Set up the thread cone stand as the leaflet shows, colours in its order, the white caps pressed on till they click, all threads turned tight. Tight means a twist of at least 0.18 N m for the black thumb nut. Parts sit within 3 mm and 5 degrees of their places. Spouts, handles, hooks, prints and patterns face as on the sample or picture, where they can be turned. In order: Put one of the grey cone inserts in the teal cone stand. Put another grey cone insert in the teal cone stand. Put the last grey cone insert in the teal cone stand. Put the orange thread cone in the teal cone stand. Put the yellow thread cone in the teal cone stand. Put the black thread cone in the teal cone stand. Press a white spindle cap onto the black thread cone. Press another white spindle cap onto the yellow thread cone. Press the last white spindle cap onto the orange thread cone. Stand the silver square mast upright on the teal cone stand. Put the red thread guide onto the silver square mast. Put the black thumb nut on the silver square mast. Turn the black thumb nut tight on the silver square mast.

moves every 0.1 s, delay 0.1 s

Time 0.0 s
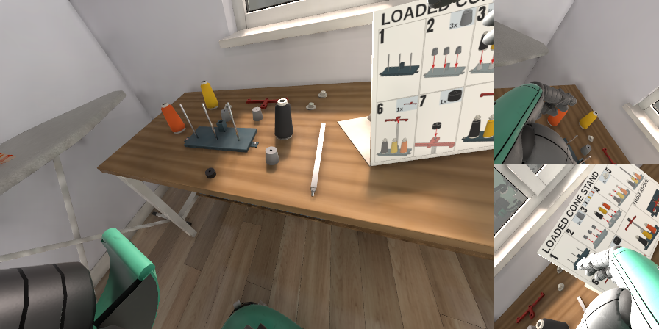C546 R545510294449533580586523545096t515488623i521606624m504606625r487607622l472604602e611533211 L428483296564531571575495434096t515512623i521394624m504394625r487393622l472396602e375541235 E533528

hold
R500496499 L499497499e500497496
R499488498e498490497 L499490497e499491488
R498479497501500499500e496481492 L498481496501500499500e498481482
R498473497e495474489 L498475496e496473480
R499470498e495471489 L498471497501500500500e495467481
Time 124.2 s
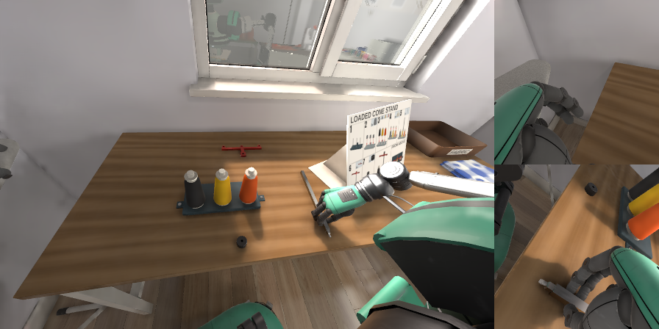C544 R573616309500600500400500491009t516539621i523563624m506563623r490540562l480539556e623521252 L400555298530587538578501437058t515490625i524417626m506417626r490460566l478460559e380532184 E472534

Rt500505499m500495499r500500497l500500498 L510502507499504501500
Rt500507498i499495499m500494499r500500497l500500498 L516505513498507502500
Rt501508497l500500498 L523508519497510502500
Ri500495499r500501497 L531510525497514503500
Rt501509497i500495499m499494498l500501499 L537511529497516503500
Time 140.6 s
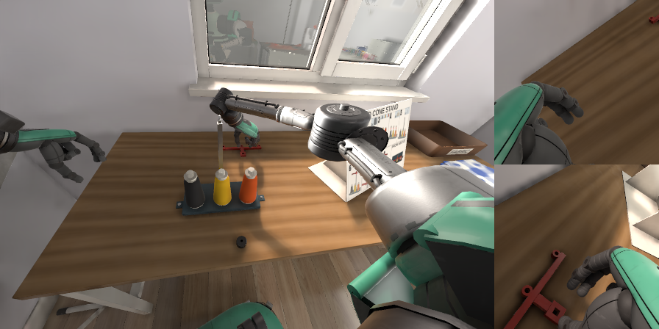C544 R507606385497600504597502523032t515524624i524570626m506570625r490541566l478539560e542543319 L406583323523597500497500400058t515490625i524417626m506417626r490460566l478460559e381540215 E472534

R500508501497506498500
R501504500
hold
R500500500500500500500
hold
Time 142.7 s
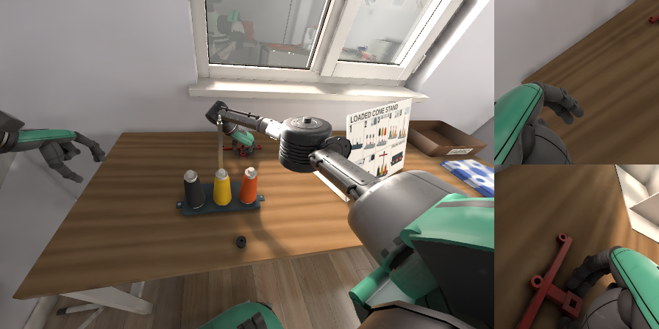C544 R506616385500600500599500515026t515526624i524567626m506567625r490541566l478539560e533548317 L406583323523597500497500400058t515490625i524417626m506417626r490460566l478460559e381540215 E472534

Rt500508498i499496499m500497499r500500498l500500499
R500499499t501515496i499493498m500494498r500500497l501500497
Rt502521494i499489497m500490497
Rr500500497l501501497
Ri499489497m499490497r500500497l501500497
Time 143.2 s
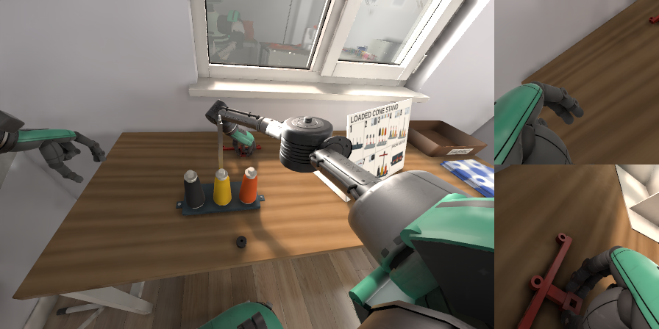C544 R506616385500600500599500515019t515531624i524565625m507565625r490540563l479539557e533548317 L406583323523597500497500400058t515490625i524417626m506417626r490460566l478460559e381540215 E472534

R500499500l500500498
R500495500500498500500i498490497r500500497l500500498
R499489499500494500500t502519494l500500498
R498479497500489500500
R496472495500485500500r500501497l500501498e526482508
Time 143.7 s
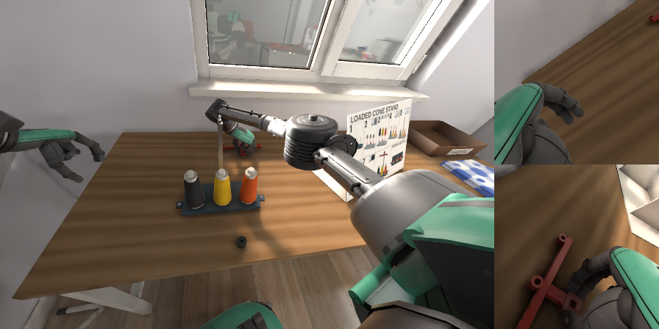C544 R506612385500600500597500523019t515531624i523564625m506564625r490540559l479539553e538546318 L406583323523597500497500400058t515490625i524417626m506417626r490460566l478460559e381540215 E472534

R494466494500483500500
R493464492500481500500
R491463490500481500500
R490463489500481500500r499501499l500501499
R489463489500480500500
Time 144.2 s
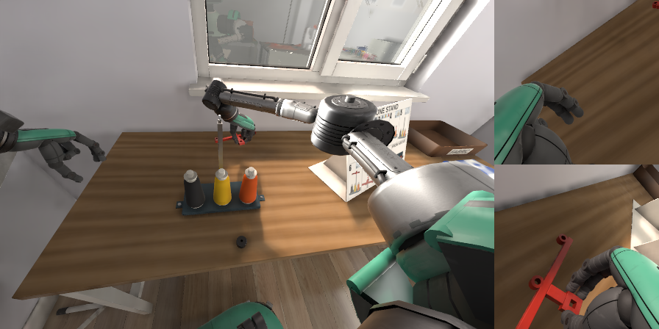C544 R502596381500600500586500550019t515531624i523564625m506564625r491541557l479541552e549538320 L406583323523597500497500400058t515490625i524417626m506417626r490460566l478460559e381540215 E472534

R489462489499480499500e516481499
R489462489499480499500e513480499
R489463488500481500500e513482498
R488464488500481500500
R488463488500480500500
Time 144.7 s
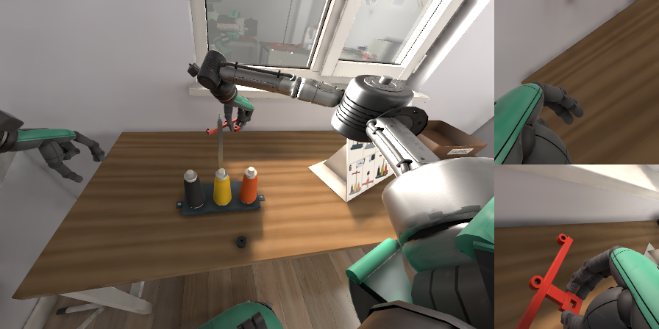C544 R496575375501600500561500579019t515531624i523564625m506564625r490542556l478542551e558528320 L406583323523597500497500400058t515490625i524417626m506417626r490460566l478460559e381540215 E472534

R489465487500480500500
R490466486500480500500
R490467486500481500500
R490468486500481500500e510486496
R490470485500480500500
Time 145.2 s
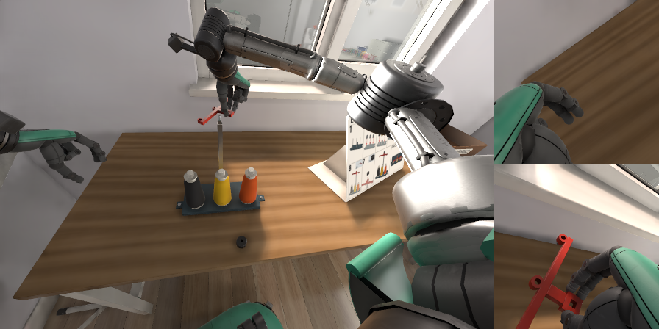C544 R490558368500600501530499596019t515531624i523564625m506564625r490542556l478542551e563521318 L406583323523597500497500400058t515490625i524417626m506417626r490460566l478460559e381540215 E472534

R491472484499480500500
R491474483499480500500
R492477482500481500500
R494481481500481500500
R495485481500480500500
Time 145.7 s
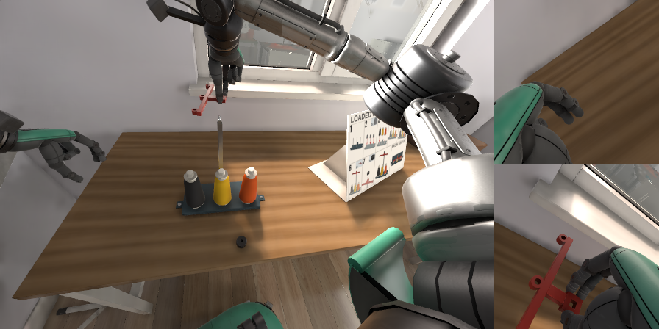C544 R486545359501600500495500600019t515531624i523564625m506564625r490542556l478542551e568518317 L406583323523597500497500400058t515490625i524417626m506417626r490460566l478460559e381540215 E472534

R495488482500480500500
R496490484500481500500
R497493486499481500500e510499497
R497494488499480500500e512499496
R498495490500480500500
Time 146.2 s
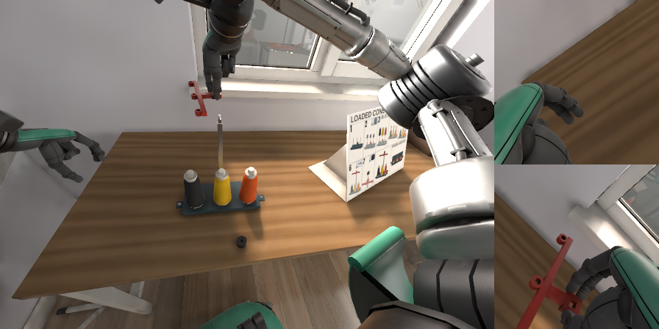C544 R484540351501600500460501592019t515531624i523564625m506564625r490542556l478542551e573517315 L406583323523597499497500400058t515490625i524417626m506417626r490460566l478460559e381540215 E472534

R498494491500480501500
R498497492500480500500
R498497493500481500500
R498498494500481500500
R499497495499481500500
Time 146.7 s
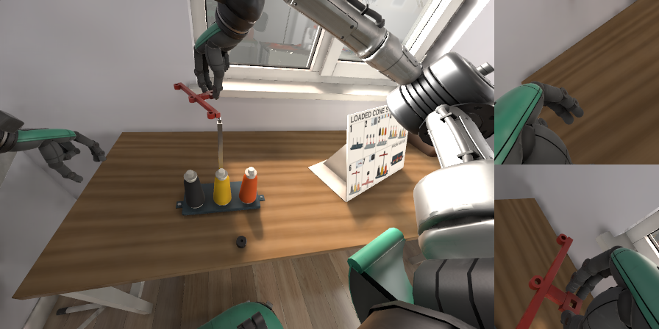C544 R482539347501600500431500572019t515531624i523564625m506564625r490542556l478542551e577520314 L406583323523597500497500400058t515490625i524417626m506417626r490460566l478460559e381540215 E472534

R499498495499480500500
R499499495500480500500
R499499496500480500500
R499499496500481500500
R499500495500480500500
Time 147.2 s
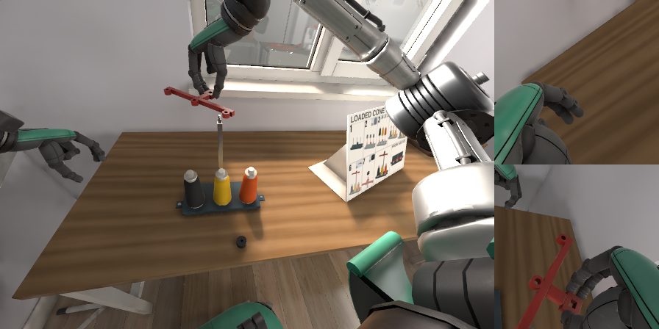C544 R482538345501600500410501544019t515531624i523564625m506564625r490542556l478542551e578522314 L406583323523597500497500400058t515490625i524417626m506417626r490460566l478460559e381540215 E472534

R499500495500480500500e501503500
R500501494500480500500e498501501
R500501494500481500500
R500502493500481500500
R500503492500481500500
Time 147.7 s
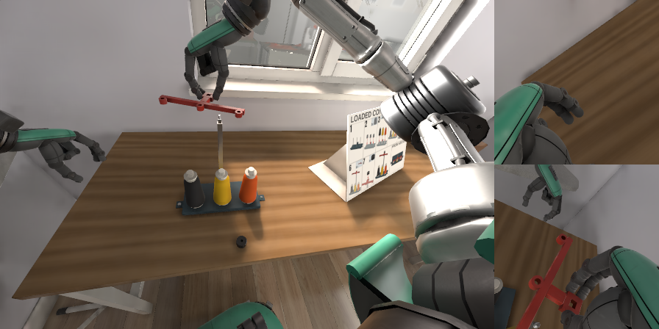C544 R481539342500600500401500510019t515531624i523564625m506564625r490542556l478542551e576524315 L406583323523597500497500400058t515490625i524417626m506417626r490460566l478460559e381540215 E472534

R500504490499482500500
R501505490499484500500t501519494m500491496r500501499
R501505491500488500500
R501504493500492500500
hold
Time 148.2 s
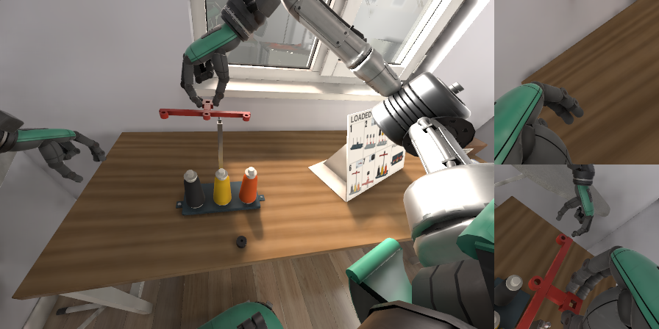C544 R482541338500600500401500485019t515531624i523564625m506564625r490543556l478542551e575527316 L406583323523597500497500400058t515490625i524417626m506417626r490460566l478460559e381540215 E472534

R500501498
hold
hold
R504501500500499500500
R509502499500498500500
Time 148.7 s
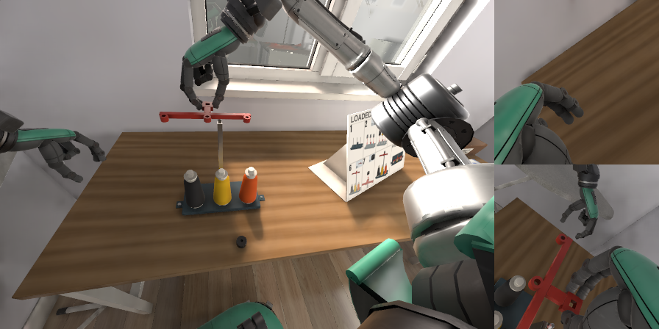C544 R482542337500600500401500484019t515531624i523564625m506564625r490543556l478542551e575527316 L406583323523597500497500400058t515490625i524417626m506417626r490460566l478460559e381540215 E472534

R513504499499497499500
R515504499499496499500
R513504499499497500500
R509503499499498500500
R505501499
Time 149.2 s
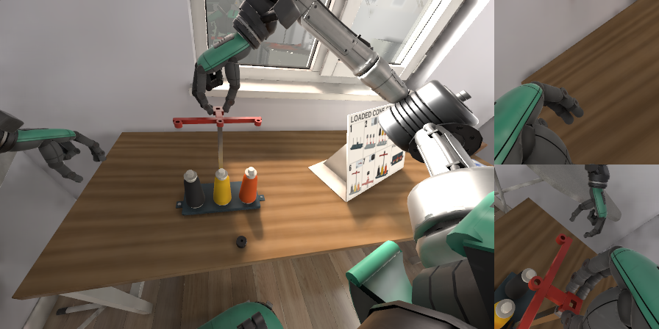C544 R488544337501600499402500479019t515531624i523564625m506564625r490543556l478542551e579528314 L406583323523597500497500400058t515490625i524417626m506417626r490460566l478460559e381540215 E472534

hold
hold
hold
R499501500
R499502501
R499503501
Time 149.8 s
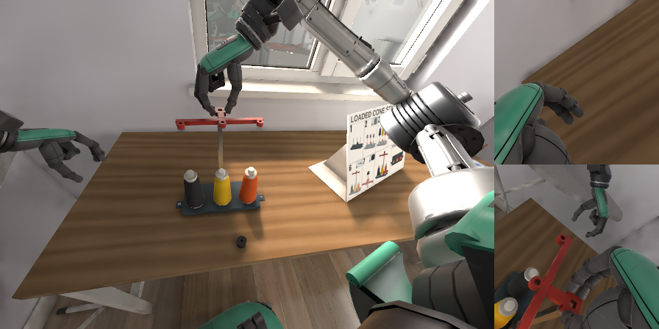C544 R489544337501600498402501479019t515531624i523564625m506564625r490543556l478542551e580529314 L406583323523597500497500400058t515490625i524417626m506417626r490460566l478460559e381540215 E472534

R499503501
R499503501
R499503501e500499500
R499503501e502499499
R500503500e502499499
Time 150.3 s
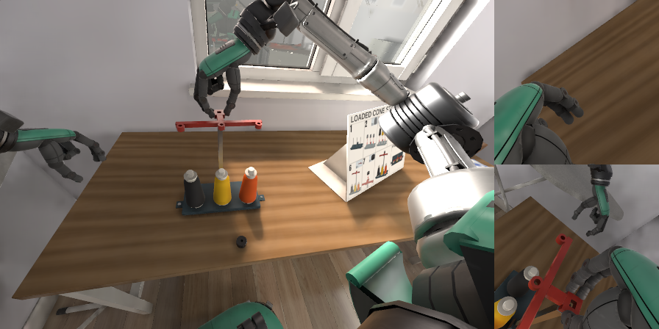C544 R488546338501600498402501479019t515531624i523564625m506564625r490543556l478542551e580529314 L406583323523597500497500400058t515490625i524417626m506417626r490460566l478460559e381540215 E472534

R501503499
R501503499
R501504499
R500504500
R500505500
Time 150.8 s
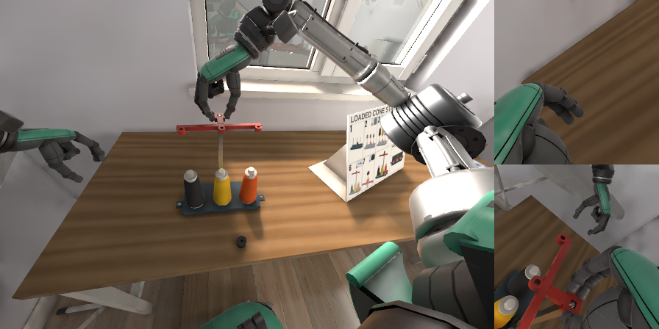C544 R488548337501600498402501479019t515531624i523564625m506564625r490543556l478542551e580529314 L406583323523597500497500400058t515490625i524417626m506417626r490460566l478460559e381540215 E472534

R500505500
R501505499
R501505500
R500505500
R500499500
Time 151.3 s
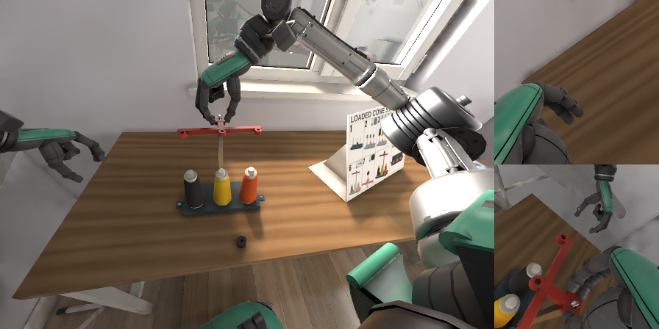C544 R488550337501600498402500479019t515531624i523564625m506564624r490543556l478542551e581530314 L406583323523597500497500400058t515490625i524417626m506417626r490460566l478460559e381540215 E472534

Ri499492497
hold
hold
hold
hold
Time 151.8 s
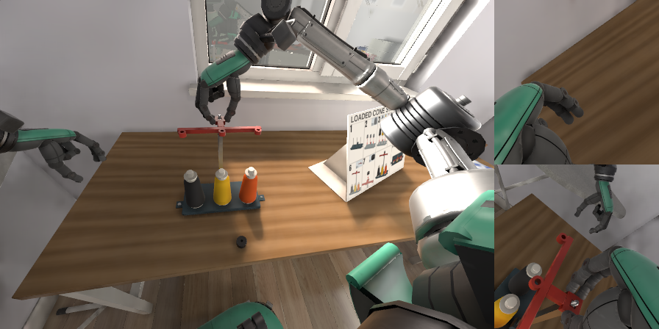C544 R488550337501600498402501479019t515531624i523564625m506564624r490543556l478542551e581530314 L406583323523597500497500400058t515490625i524417626m506417626r490460566l478460559e381540215 E472534

Rt501515495i499494498m500493497
R500499500t500505499i500498500m500498499
Rt500499500i500501500m500501500
Rt500498500i500501500m500501500
Rt500498500i500502500m500501500
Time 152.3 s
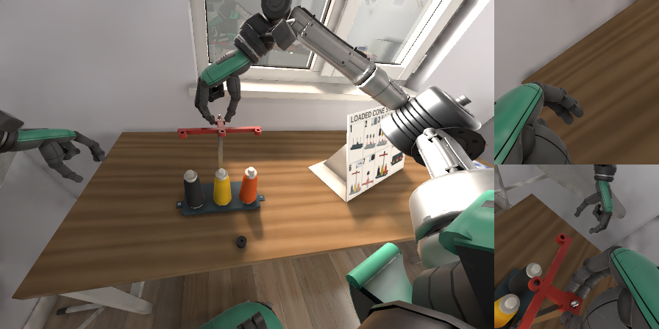C544 R488550337501600498402501479023t515529624i523566625m506566625r490543556l478542551e581530314 L406583323523597500497500400058t515490625i524417626m506417626r490460566l478460559e381540215 E472534

R500498499500499500500t500498500i500502500m500502500
R500493499t500494500i500505500m500505500r500499501l500499501
R501486497501499500500r500499502
R503479491501497500500t500495500m500504500r500500505l501498505
R505476483500496500500i500502500r500499504l501499504
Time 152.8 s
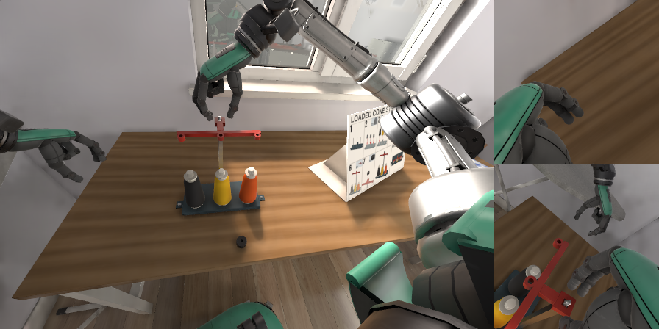C544 R489546337501600499403501477033t515523624i523571625m507571625r490542557l478541552e580529314 L406583323523597500497500400058t515490625i524417626m506417626r490460566l478460559e381540215 E472534

R508482471500495500500r500499507
R511494461500494500500l500500502
R513508455500492500500r500499504e522503489
R513521455500490500500r500500502l500500502e524505487
R510533461500489500500
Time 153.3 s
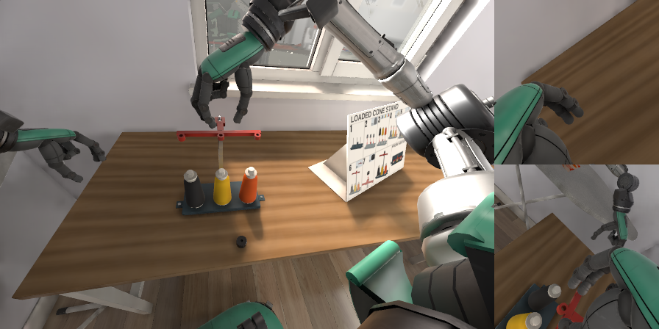C544 R493542319501600500406501466036t515522624i523572625m507572625r490540565l478540557e586528311 L406583323523597500497500400058t515490625i524417626m506417626r490460566l478460559e381540215 E472534

R508543468500488500500r500500501l500500502
R508549474499490500500
R510552478499493500500
R512553480500495500500l501500501
R513553481500496500500
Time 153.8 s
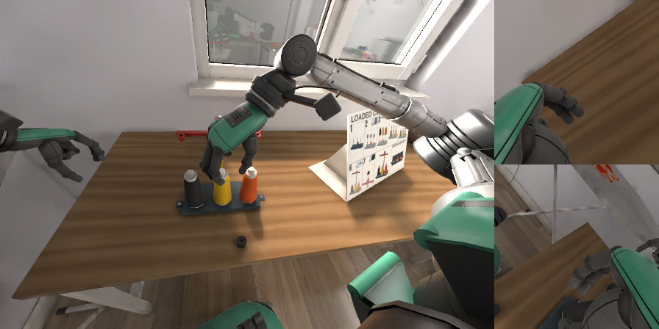C544 R499568303501600500413501451036t515521624i523572625m507572625r490540566l478539559e598536303 L406583323523597500497500400058t515490625i524417626m506417626r490460566l478460559e381540215 E472534

R514552482500497501500
R513552483500497501500
R513552484500497500500
R512551485500497500500
R509545488501498500500
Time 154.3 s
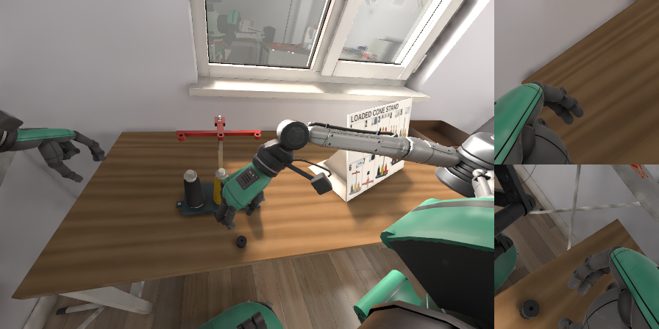C544 R506595294500600500416500446036t515521624i523572625m507572625r490540566l479539559e605540295 L406583323523597500497500400058t515490625i524417626m506417626r490460566l478460559e381540215 E472534

R506537492501498500500
R503526496
R502517498500499500500
R501508499
hold
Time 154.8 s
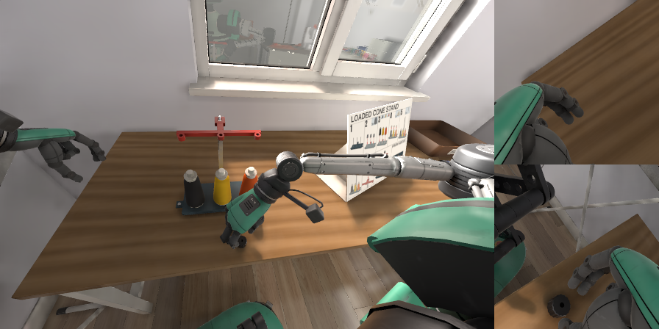C544 R507608292500600500417500444036t515521624i523572625m507572625r490540566l479539559e606542295 L406583323523597500497500400058t515490625i524417626m506417626r490460566l478460559e381540215 E472534

hold
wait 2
R500503498t500496500i500504500m500504500
R500506497e500498501
R500508497
R499508499
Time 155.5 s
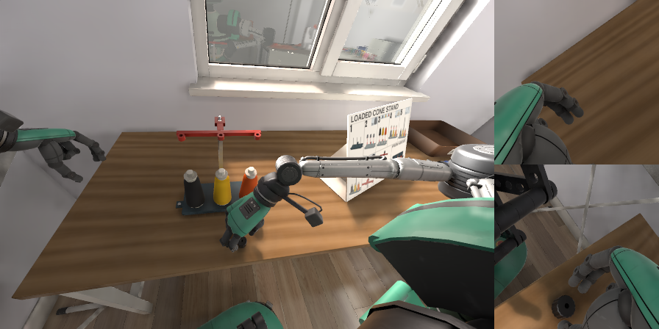C544 R507610291500600501417500444043t514518624i523576625m507576625r490540566l479539559e605542295 L406583323523597500497500400058t515490625i524417626m506417626r490460566l478460559e381540215 E472534

R500510499
R500509500
R500509500
R500508500
R500505500
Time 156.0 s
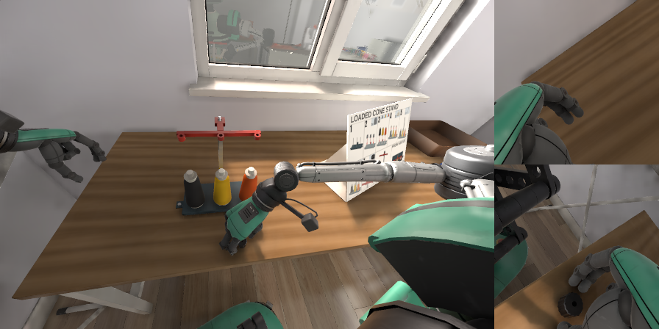C544 R507615291500600500417500444044t514518624i523576625m507576625r490540566l479539559e604544296 L406583323523597500497500400058t515490625i524417626m506417626r490460566l478460559e381540215 E472534

hold
hold
R500499500t501506500i500496500m500495500
R500497500t501512500i500490500m500490500
Rt500512500i500489500m500489500
R501498500t500509500i500490500m500490500
